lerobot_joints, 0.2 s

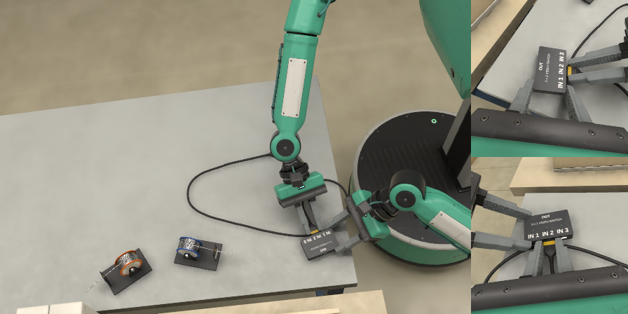R joints 107 -20 -140 68 -143 -26 77, 557 319 21, -10 77 -62, 99 12 0, 19. L joints 1 56 -10 136 -156 77 48, 511 356 20, 73 7 -68, 9 -100 0, 50. Torso joints 575. Camera 714 781 1234, -1 -50 -87, -97 21 -11
{"right_j1.pos": 106.9, "right_j2.pos": -20.2, "right_j3.pos": -140.2, "right_j4.pos": 68.0, "right_j5.pos": -142.6, "right_j6.pos": -26.2, "right_j7.pos": 76.5, "right_grip.pos": 17, "left_j1.pos": 0.9, "left_j2.pos": 55.6, "left_j3.pos": -10.4, "left_j4.pos": 136.4, "left_j5.pos": -156.1, "left_j6.pos": 76.6, "left_j7.pos": 48.2, "left_grip.pos": 45, "t1.pos": 574.9}

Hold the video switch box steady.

{"right_j1.pos": 106.1, "right_j2.pos": -21.0, "right_j3.pos": -139.9, "right_j4.pos": 66.7, "right_j5.pos": -142.4, "right_j6.pos": -26.4, "right_j7.pos": 76.5, "right_grip.pos": 1, "left_j1.pos": 1.1, "left_j2.pos": 56.0, "left_j3.pos": -10.8, "left_j4.pos": 136.0, "left_j5.pos": -154.2, "left_j6.pos": 74.9, "left_j7.pos": 46.6, "left_grip.pos": 36, "t1.pos": 574.7}
